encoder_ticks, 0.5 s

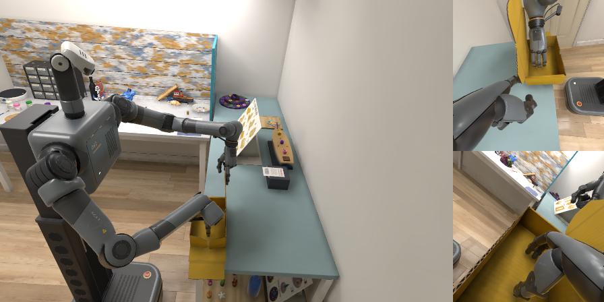R joints 39 30 -54 88 74 -59 -44, 521 11 879, 0 1 -100, -1 100 1, 63, tips 17 7 125, 27 86 125, 6 86 125, -16 86 121. L joints 35 46 -25 89 73 -99 -22, 544 275 1007, -43 23 -87, -45 78 43, 4, tips 38 -71 101, 33 -142 96, 6 -41 65, -13 -38 59. Torso joints 774. Base. Camera 576 -792 1838, -1 83 -56, 100 5 7
2491,2385,1434,3045,2886,1375,1542,63,17,7,125,27,86,125,6,86,125,-16,86,121,2451,2569,1769,3059,2875,921,1797,4,38,-71,101,33,-142,96,6,-41,65,-13,-38,59,774,0,0,2048

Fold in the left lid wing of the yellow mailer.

2486,2382,1437,3027,2898,1383,1518,62,13,8,124,27,86,124,6,86,124,-16,87,121,2304,2606,1804,3289,2806,987,1937,2,38,-71,101,33,-140,100,6,-41,64,-13,-37,59,774,0,0,2048
